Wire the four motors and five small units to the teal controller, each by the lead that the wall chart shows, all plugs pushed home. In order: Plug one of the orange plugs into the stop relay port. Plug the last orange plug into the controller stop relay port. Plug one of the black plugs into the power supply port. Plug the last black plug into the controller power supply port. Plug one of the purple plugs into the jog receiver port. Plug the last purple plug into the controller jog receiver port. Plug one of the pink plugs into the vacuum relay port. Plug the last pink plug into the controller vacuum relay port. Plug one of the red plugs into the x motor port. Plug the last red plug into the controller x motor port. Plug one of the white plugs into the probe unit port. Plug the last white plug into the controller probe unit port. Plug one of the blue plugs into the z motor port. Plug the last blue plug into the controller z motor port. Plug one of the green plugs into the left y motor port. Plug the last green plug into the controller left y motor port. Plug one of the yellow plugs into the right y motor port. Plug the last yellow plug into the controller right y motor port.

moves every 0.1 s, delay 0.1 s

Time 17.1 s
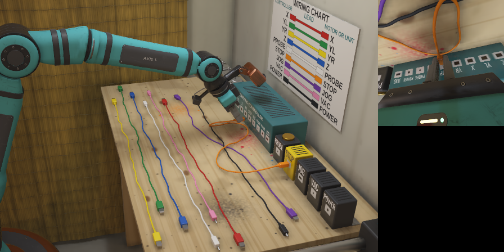C528 R542674587550585514473500596012

R502498501
R505499502
R508499503
R509499502
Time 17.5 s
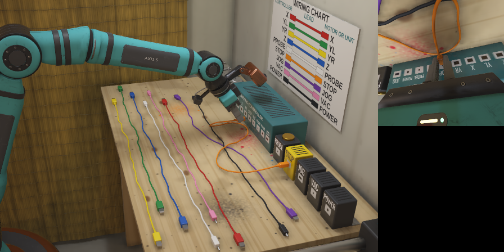C528 R543674587550586514473500596012

R508498502
R508498502
R509498502
R509498502
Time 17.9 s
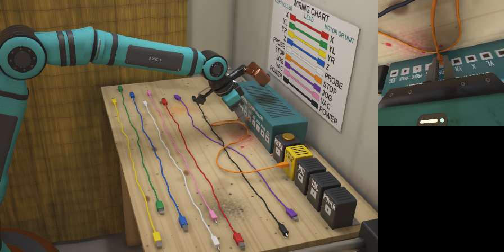C528 R545674588549586513473500596012

R508499502
hold
R501499500
R499499499
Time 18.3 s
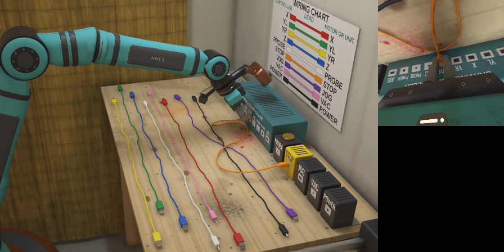C528 R546674588549586513473500596012

R498499499
hold
hold
R499498499
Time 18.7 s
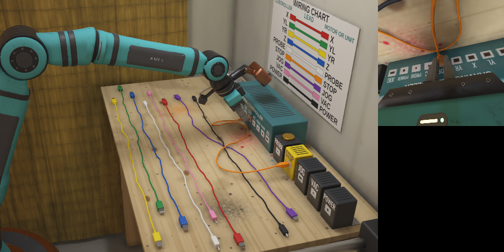C528 R546674588550585514473500596012

hold
hold
R498498499
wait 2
R498498499500500500510
R498498499500500500507
hold
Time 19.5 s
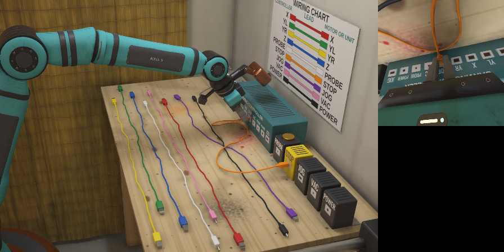C528 R546674588550585514473500596018

hold
R496493498500501500500
R491483495500502500500
R486474486501506500500
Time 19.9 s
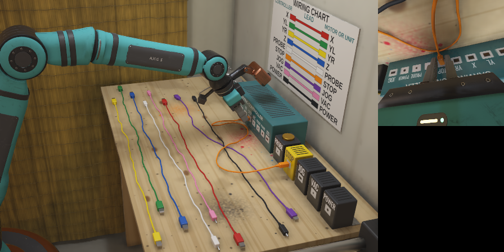C528 R545673588550585513474500597019

R485469473501512500500
R489473455501518499500
R495480439500524499500
R501488428499527499500
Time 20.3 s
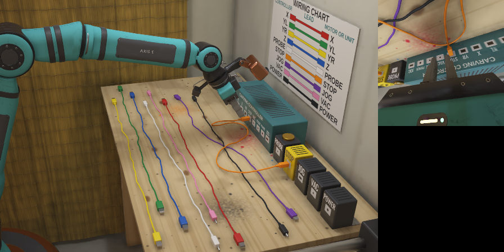C528 R541665578552585507488499599019

R505494422499529499500
R508498420499529499500
R508499419499529499500
R509499419499529499500
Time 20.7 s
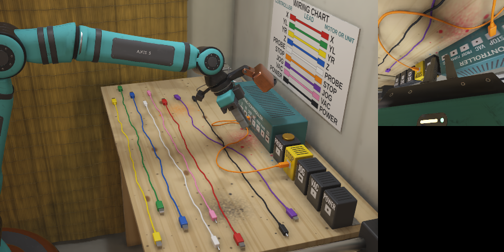C528 R543663553552585490520499598019

R508499419499529499500
R509499419499530499500
R508499419498530499500
R509499419498530499500
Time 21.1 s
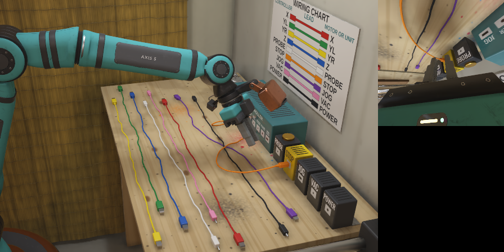C528 R547663522545584471556499583019

R509499420498529500500
R509499420498529500500
R509500420498529500500
R508503423498528500500
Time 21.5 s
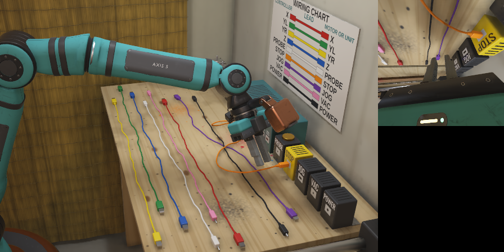C528 R550663495533584456580500560019

R508507429498526499500
R507511440498523500500
R507517451498520500500
R506520462499515500500
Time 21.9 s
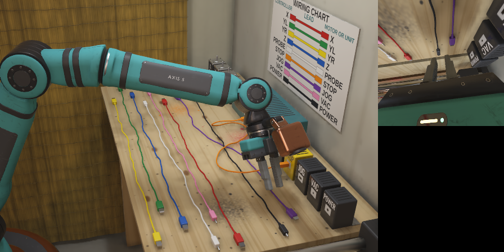C528 R553666474520583448594500535019

R505522473499510500500
R503517483
R501510493
R500502498
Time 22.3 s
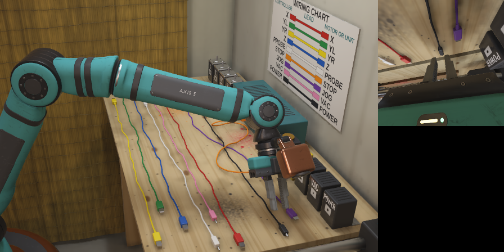C528 R554673466515583446596500527019

hold
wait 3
R499499502
hold
hold
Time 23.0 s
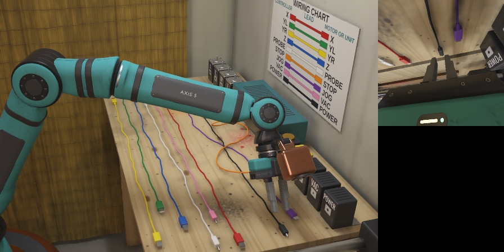C528 R554673466515583446596500527019

hold
hold
R501509495
R502518490
R503524486
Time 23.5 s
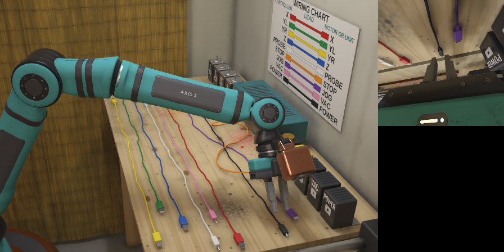C528 R555674466515583446596500527019

R503521487
R502513491
R501507495
R500503498
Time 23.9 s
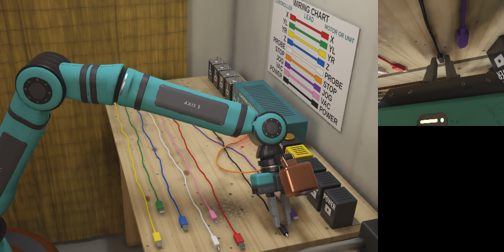C528 R556682461515583446596500527019

R499500499500500499481
R499499500
hold
hold
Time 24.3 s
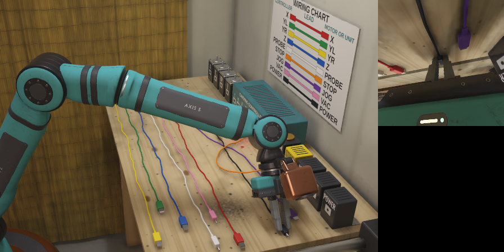C528 R556683461516583446596500527012

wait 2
R497490506500496500500
R496482511500490500500
R496476515500480500500
R497476515500471500500
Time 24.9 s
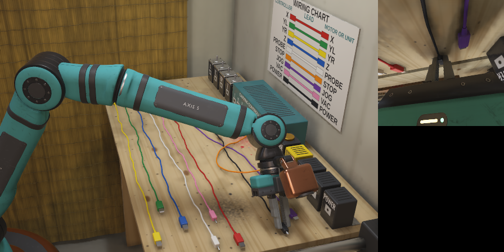C528 R556680463519583447594500533012

R500478513500466500500
R503478511500464499500
R507479508500463499500
R512481505500463499500
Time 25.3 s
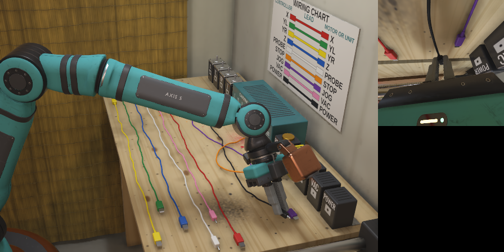C528 R556673466534583456578501562012

R516484501501463499500
R519487498501463499500
R521490496501463500500
R521492495500463499500
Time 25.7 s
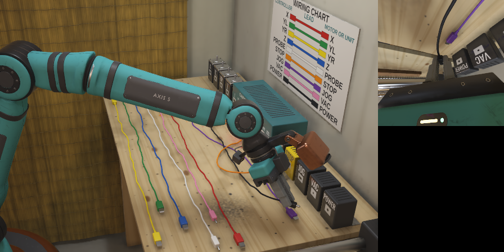C528 R561668467551583477540500592012

R522496496500463499500
R521500497501463499500
R520506499501464500500
R519512501501467500500
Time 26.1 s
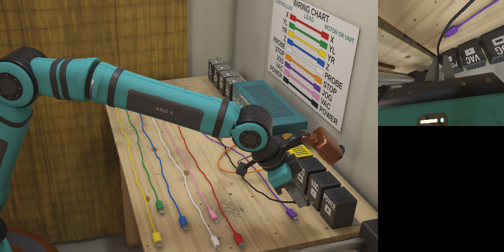C528 R568667466556583497504501600012

R517517502501477499500
R515519503
R509514503
R504506502500499500500
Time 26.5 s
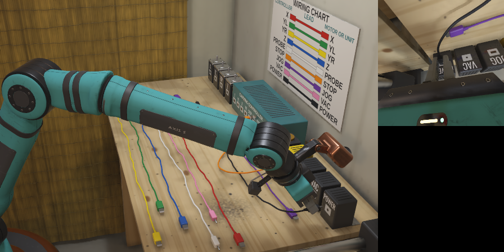C528 R574672466554583515474500596012

R500500501
hold
hold
hold
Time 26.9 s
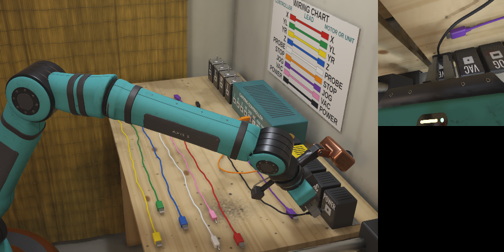C528 R575674467554583515473500596012

hold
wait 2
R502498501
R505498502
R507498503
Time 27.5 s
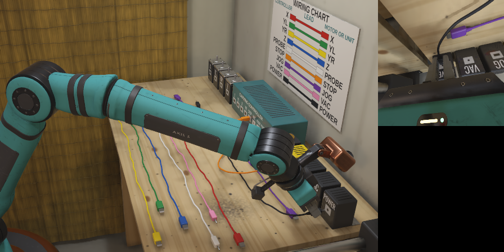C528 R576674467554583515473500596012

R508499503
R506498503
R504498503
R503498502
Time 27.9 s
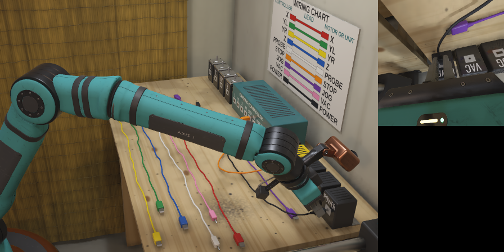C528 R578674467554583515473500596012

hold
hold
hold
R503498502
R505498503
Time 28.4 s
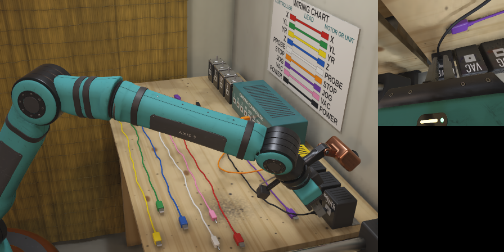C528 R578674467554583515473500596012

R507498503
R508498504
hold
hold
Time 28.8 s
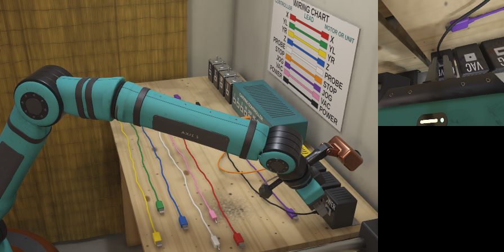C528 R580674468553583515473500596012

R502498502
R499498501
hold
hold
R499498501
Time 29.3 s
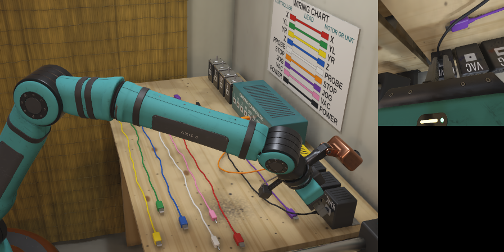C528 R580674468554583515473500596012

hold
hold
R499498502500500500510
R499498502500500500507
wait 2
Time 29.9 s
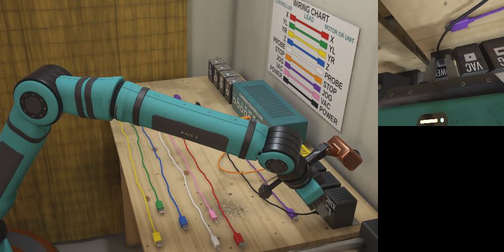C528 R580674468554583515473500596019

R495493500
R488482499500499500500
R478473507500496501500
R469468521499491502500
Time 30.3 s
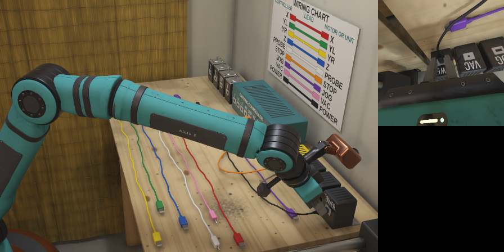C528 R578672467554583516472500596019

R465473541498486504500
R465481560498483505500
R466489572498481506500
R467495579497480506500
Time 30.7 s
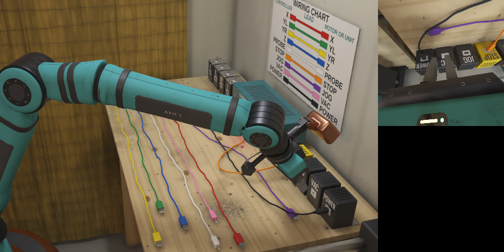C528 R566663485546586523455500590019

R467497581497480505500
R467497582497479505500
R467497582497480505500
R467497582496479505500
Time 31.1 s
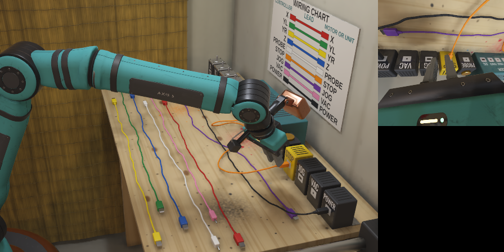C528 R555663511535589529436501577019

R468498582496480505500
R467498582496479505500
R468498582496480504500
R468498582495479504500
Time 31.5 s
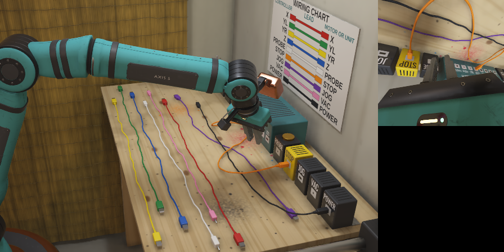C528 R545662535525592531421501562019

R468498582495480504500
R468498582495479504500
R468498581495480503500
R468498581495480503500
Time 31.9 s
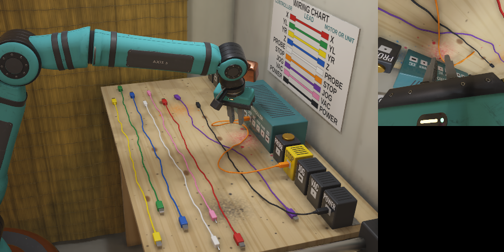C528 R534662566512595528408501538019

R468498582495480502500
R468498582495480502500
R468498582495479501500
R468498581494480501500
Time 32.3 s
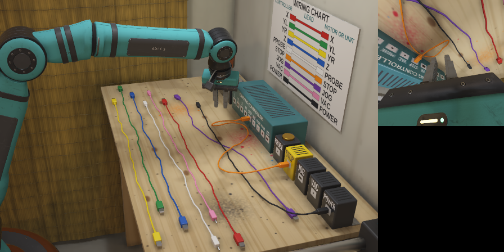C528 R523662593504597524401501516019

R469499578495480501500
R470502573495482501500
R474508564496483501500
R479516553496486500500
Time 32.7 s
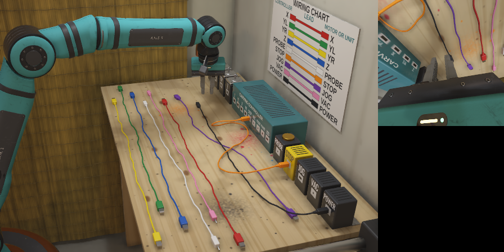C528 R513663619499598518400500494019

R485521539497489500500
R491525523499493500500
R496521511500496500500
R498512503
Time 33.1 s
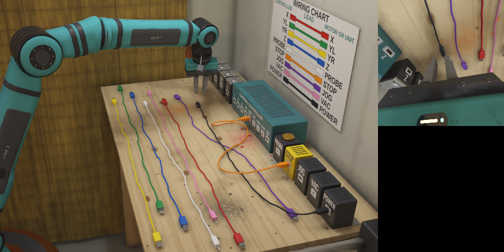C528 R509670629498599514401500484019

hold
hold
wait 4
R500498497
hold
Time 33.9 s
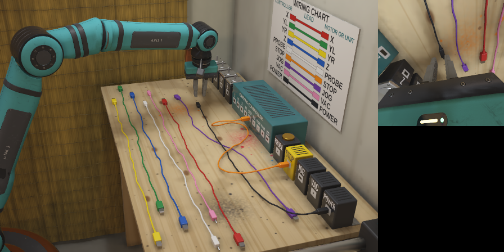C528 R509672630498599515401500483019

hold
hold
hold
R497506501500496500500
R496513503500492500500
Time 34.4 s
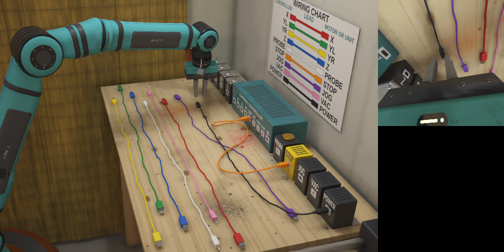C528 R509672629498599515401500483019

R495518504500492500500
R497516503
R498516502
R498517502
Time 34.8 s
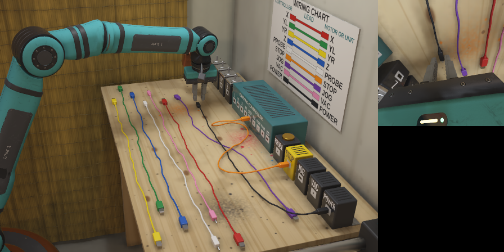C528 R508678631496599515403500476019

R499515502
R499510501
R499504500
R499501499500500500481
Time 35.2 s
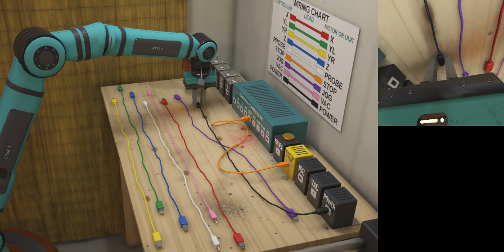C528 R508683632496599515403500476019

hold
hold
hold
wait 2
R500487497500502500500
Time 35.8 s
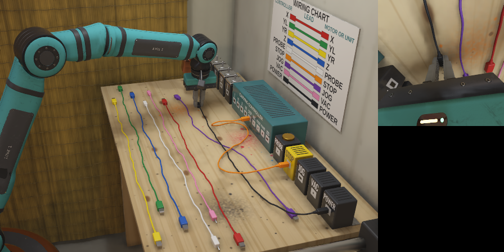C528 R508683632496599514403500476012

R501475493500506500500
R505463483500514500500
R511460472500522500500
R518466459500529500500
